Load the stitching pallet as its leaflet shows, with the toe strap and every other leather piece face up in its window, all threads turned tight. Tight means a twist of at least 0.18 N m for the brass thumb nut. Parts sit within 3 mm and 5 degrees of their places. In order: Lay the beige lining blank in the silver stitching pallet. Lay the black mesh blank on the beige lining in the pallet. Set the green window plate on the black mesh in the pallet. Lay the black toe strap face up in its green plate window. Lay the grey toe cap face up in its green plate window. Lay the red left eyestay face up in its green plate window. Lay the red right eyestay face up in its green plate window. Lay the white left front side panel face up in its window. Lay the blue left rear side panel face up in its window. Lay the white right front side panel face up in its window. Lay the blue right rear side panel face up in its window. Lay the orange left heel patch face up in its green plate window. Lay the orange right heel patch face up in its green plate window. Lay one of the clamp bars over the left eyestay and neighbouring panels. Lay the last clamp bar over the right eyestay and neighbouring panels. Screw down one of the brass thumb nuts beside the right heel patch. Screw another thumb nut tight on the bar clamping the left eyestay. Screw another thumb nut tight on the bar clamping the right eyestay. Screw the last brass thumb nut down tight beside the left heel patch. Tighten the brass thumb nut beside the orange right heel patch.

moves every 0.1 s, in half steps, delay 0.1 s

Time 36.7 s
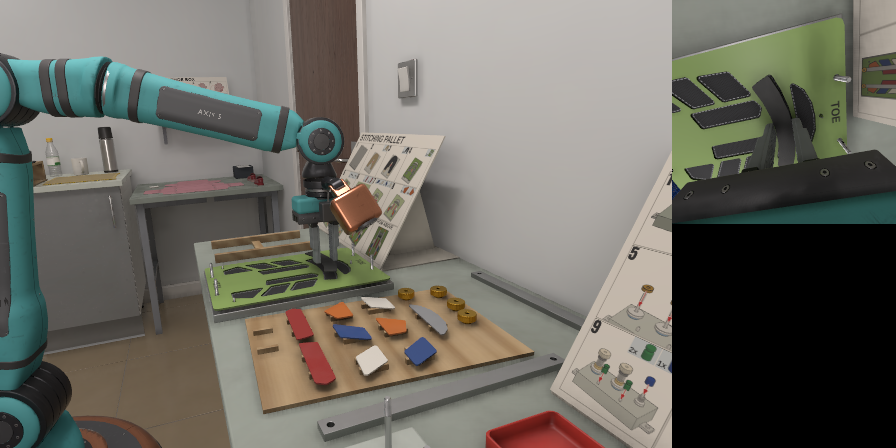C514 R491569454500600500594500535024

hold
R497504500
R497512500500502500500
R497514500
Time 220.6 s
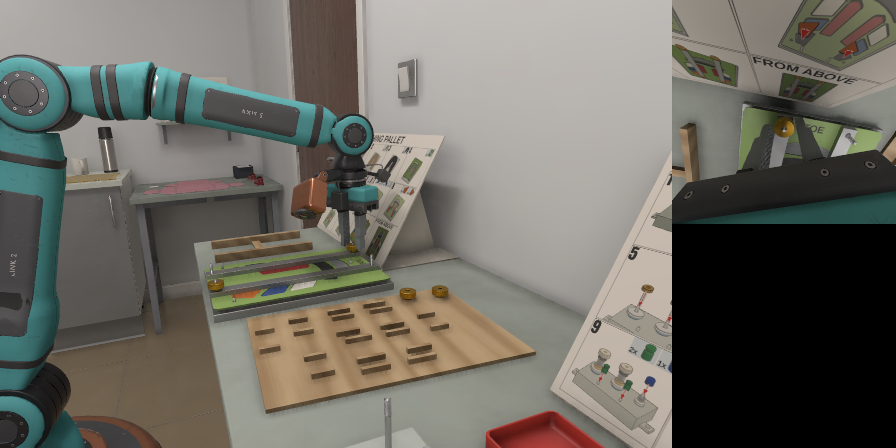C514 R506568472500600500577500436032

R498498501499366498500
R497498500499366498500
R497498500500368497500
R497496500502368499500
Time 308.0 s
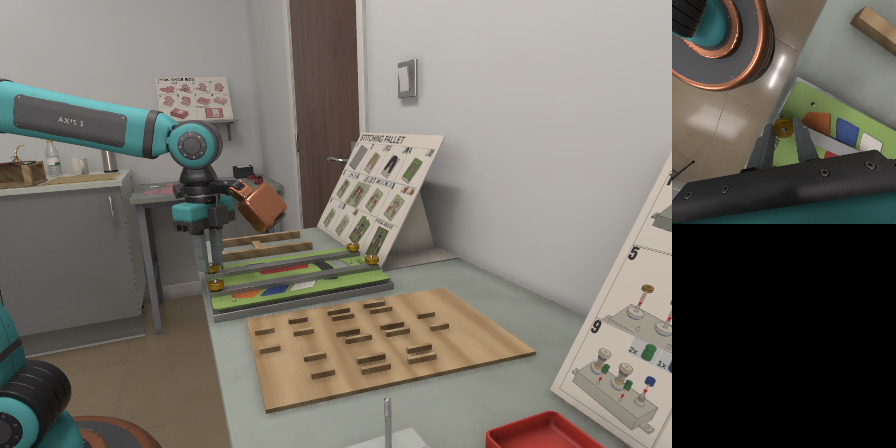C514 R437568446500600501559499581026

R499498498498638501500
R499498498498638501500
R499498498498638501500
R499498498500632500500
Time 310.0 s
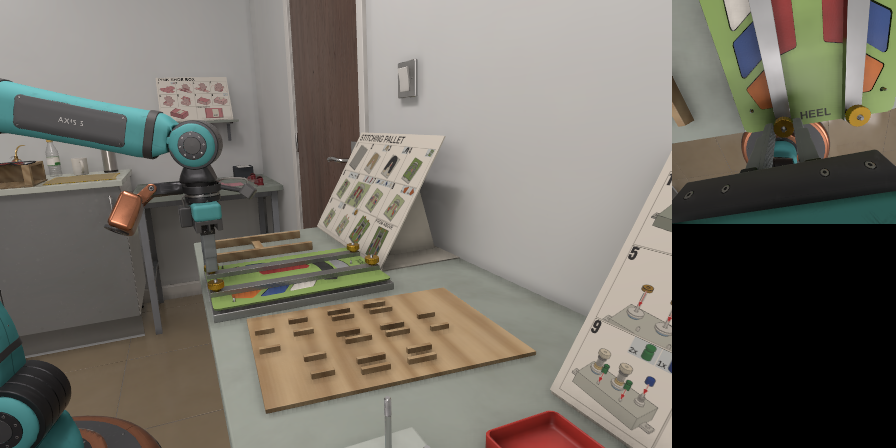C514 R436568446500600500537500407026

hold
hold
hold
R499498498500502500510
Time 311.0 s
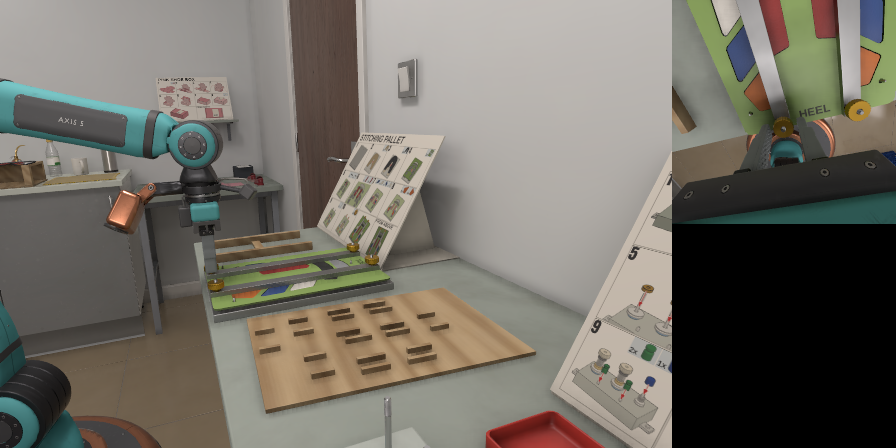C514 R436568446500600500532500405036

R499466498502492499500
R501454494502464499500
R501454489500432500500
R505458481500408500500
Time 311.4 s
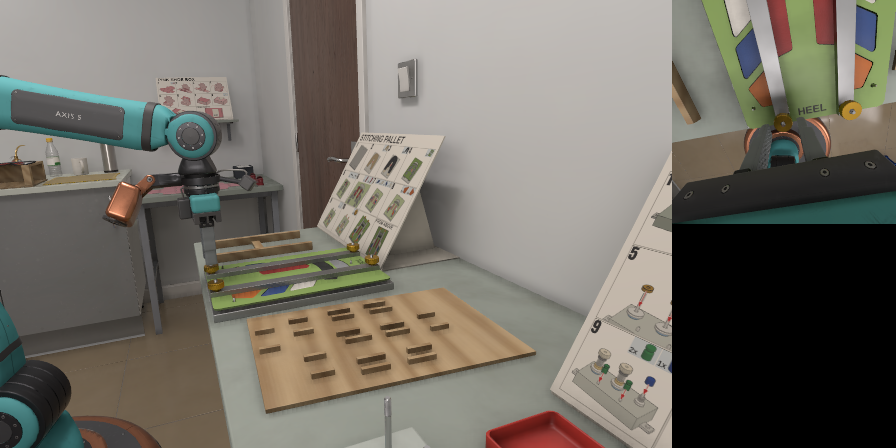C514 R437563446500600501541501409036

R510466471499396498500
R512474461499390498500
R513482456499388498500
R514488455500388500500
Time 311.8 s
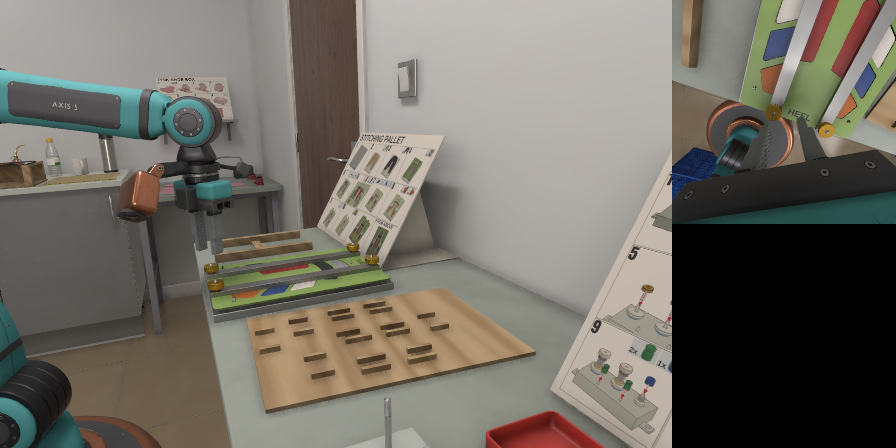C514 R438558441500600500585500447036

R516494453500388500500
R518498452500388500500
R516500450499388498500
R515502452499390498500
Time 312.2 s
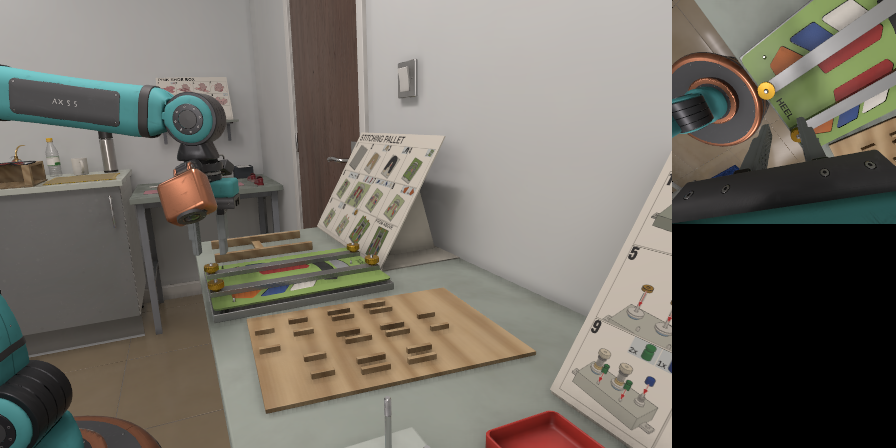C514 R441558434499600501600501508036

R513506453499390498500
R513512456499390498500
R512520461500396500500
R507524474502416499500
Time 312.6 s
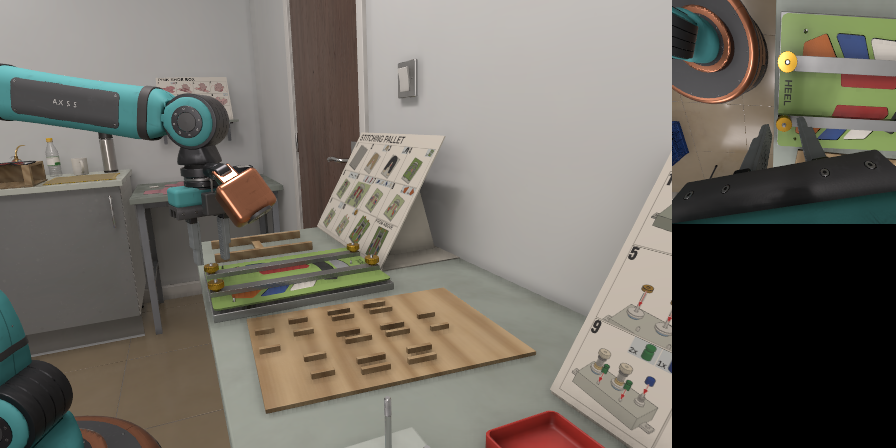C514 R444559426499600500576501565036

R504522486502442499500
R499514493500468497500
hold
hold
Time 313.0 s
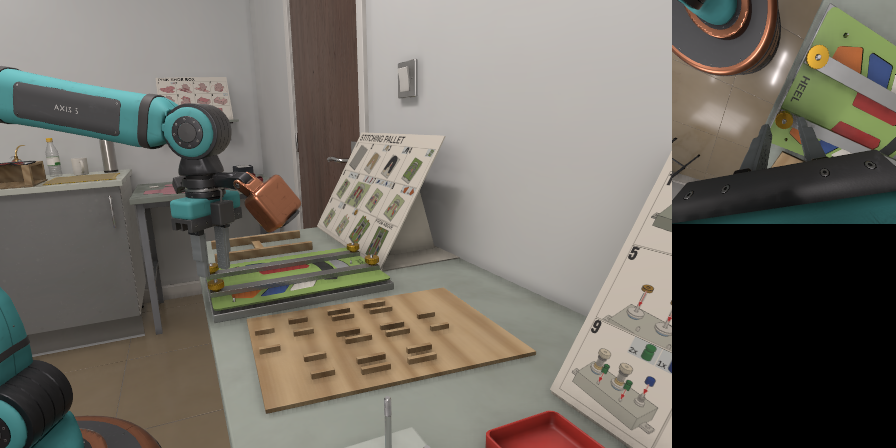C514 R445563424500600500551500586036

R497498500500498500500
hold
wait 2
R498510501
R498522501
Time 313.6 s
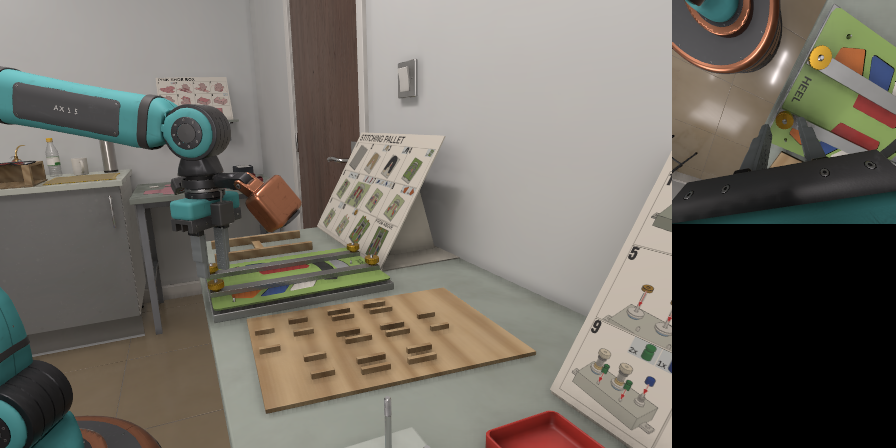C514 R445563424500600500550500587036

R498528501
R499526498
R499518498
R499512498
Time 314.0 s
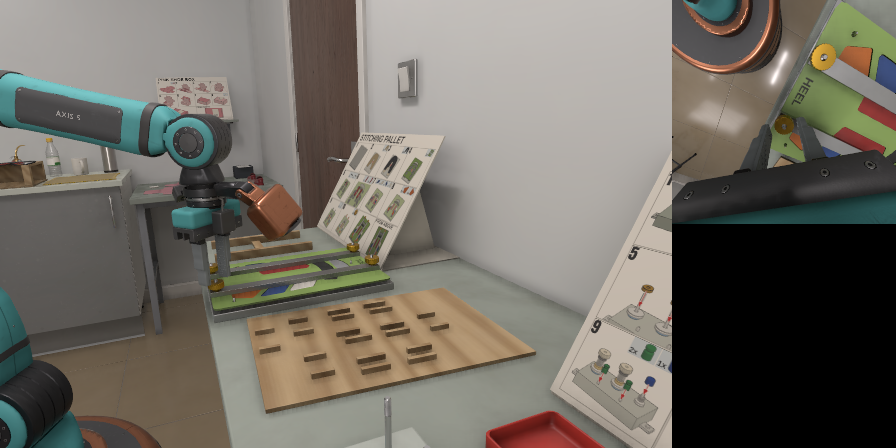C514 R445567424500600500550500587036

hold
hold
hold
hold
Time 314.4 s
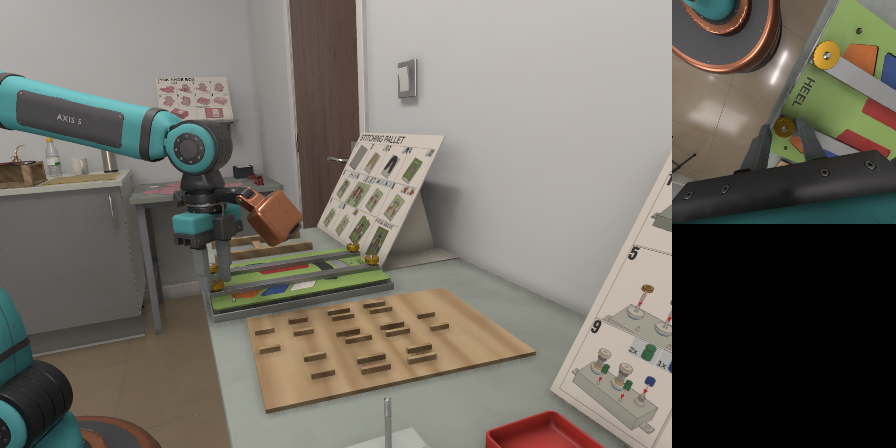C514 R445568424500600500550500587036

R498498501500540500479
R498498501500580500500
R497498500500612500500
R497498500500620500500
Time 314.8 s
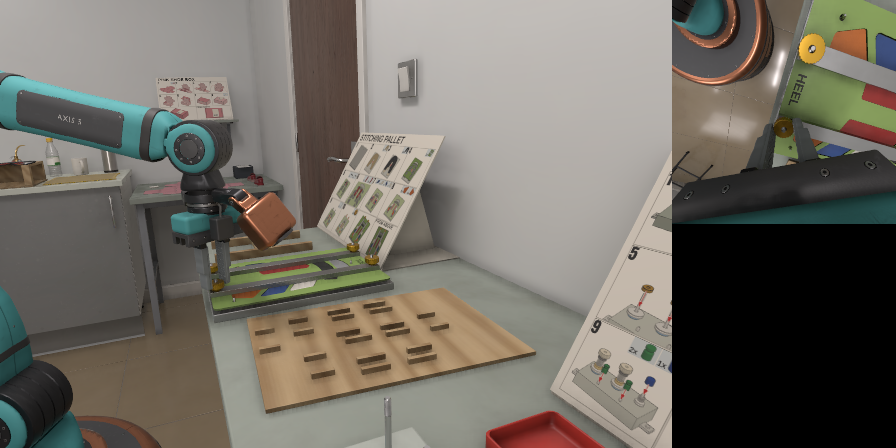C514 R445568424500600500570500572026

R497498500500610500500
R497498500500596500500
R497498500500582500500
R497498500498574501500
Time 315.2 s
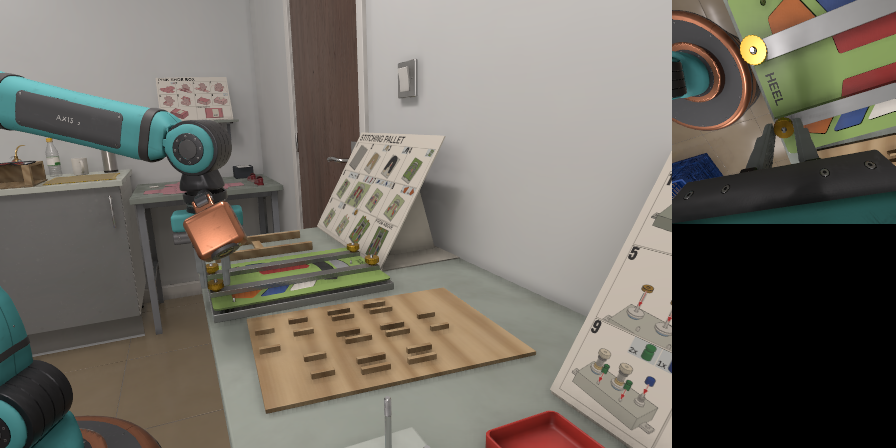C514 R445568424500600501598500519026

R497498500498568501500
R497498500498562501500
R497498500500544500500
hold
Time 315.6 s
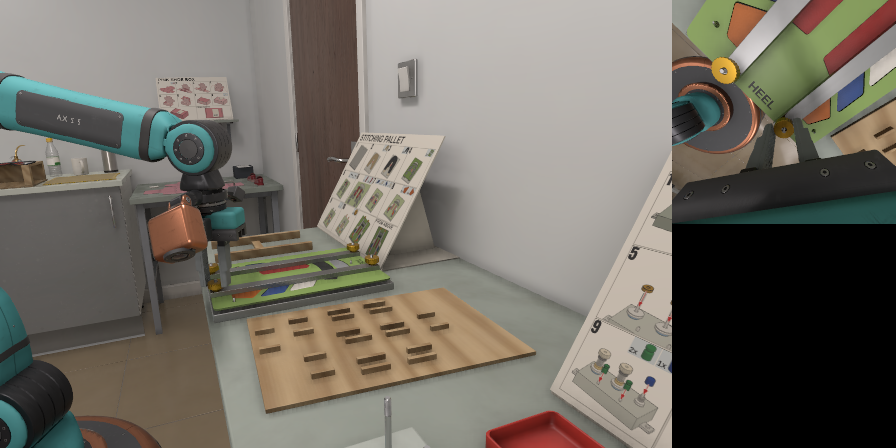C514 R445568424500600500598500482026

hold
hold
hold
R497498500500524500500
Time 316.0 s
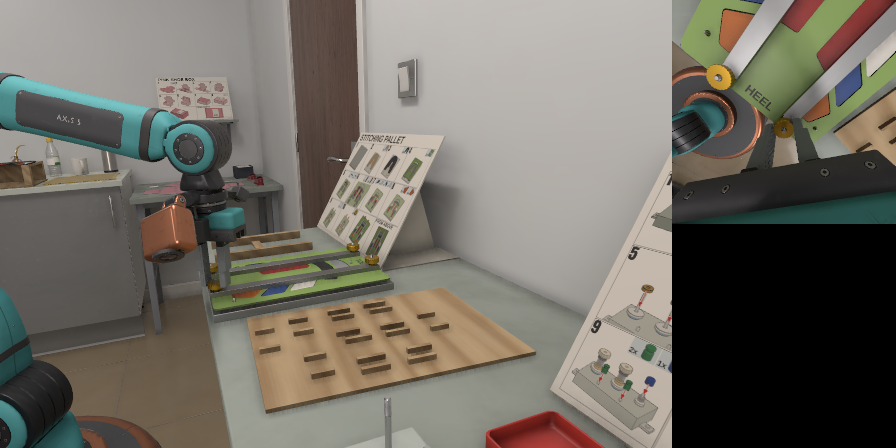C514 R445568424500600500597500475026

R497498500500544500500
R497498500500542500500
R497498500500526500500
hold
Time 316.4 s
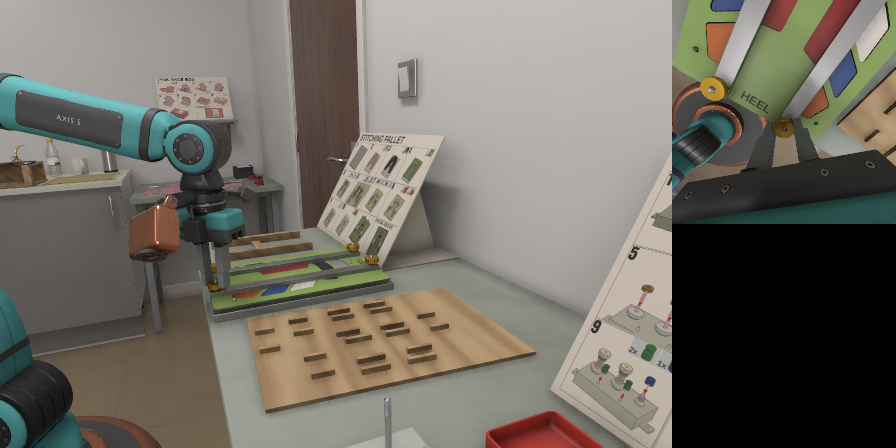C514 R445568424500600500591500458026

hold
hold
hold
R497498500500502500510
hold
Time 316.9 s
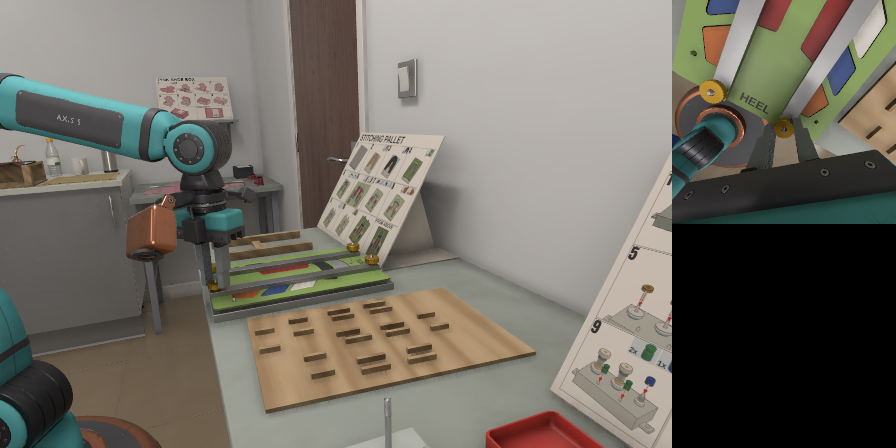C514 R445568424500600500590500456026

hold
hold
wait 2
R499484498
R499468498
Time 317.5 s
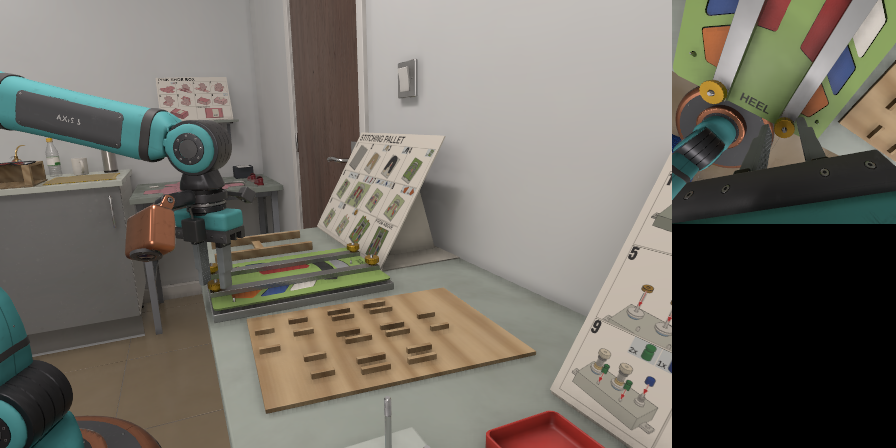C514 R445568424500600500589500455036

R497440500
R497416500
R494396499
R492388496
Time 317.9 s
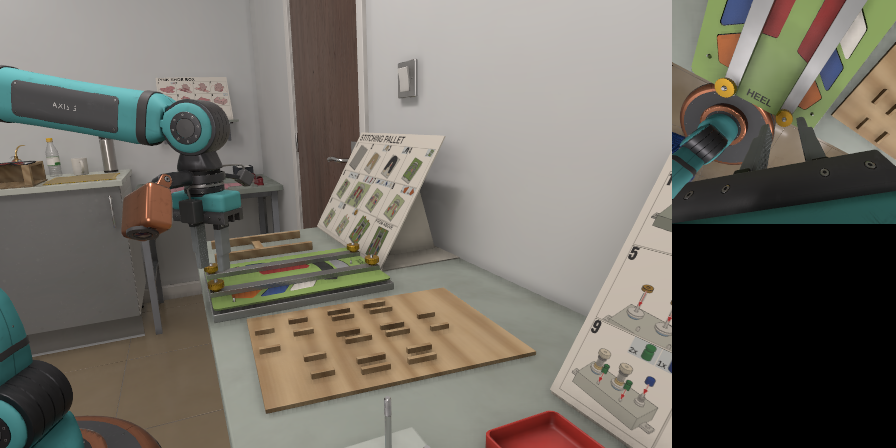C514 R445559424500600500589500455036

R486388496
R482394494
R478416492
R475442492
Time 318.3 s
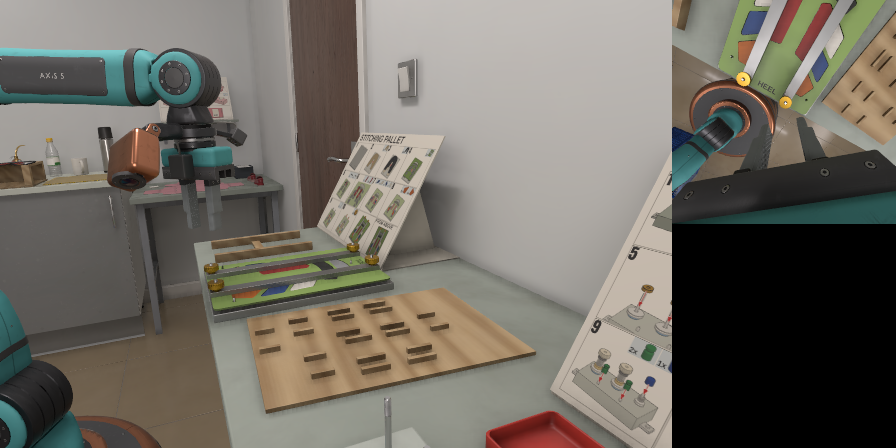C514 R443541423500600500589500455036

R481470492
R486486496
hold
hold
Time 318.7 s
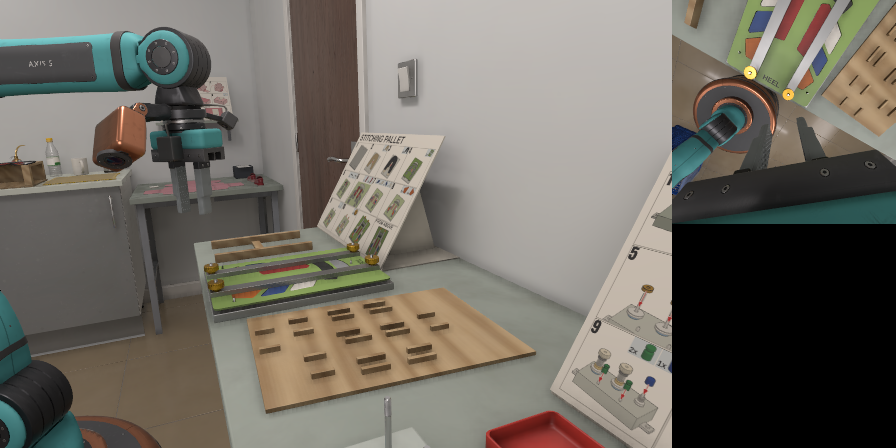C514 R440536422500600500589500455036

hold
hold
hold
hold
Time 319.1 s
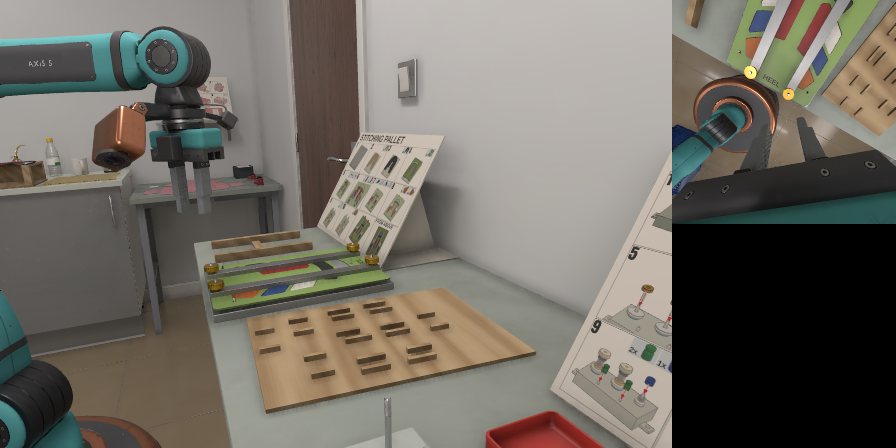C514 R440536422500600500589500455036

hold
hold
hold
hold
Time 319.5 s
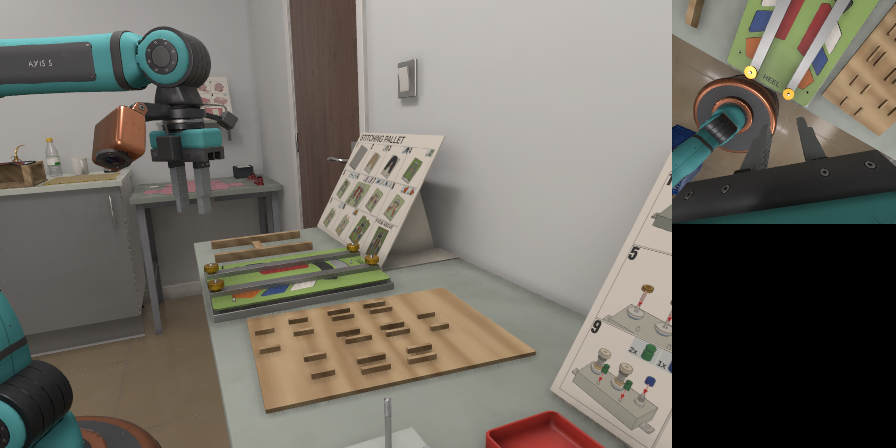C514 R440536422500600500589500455036

done
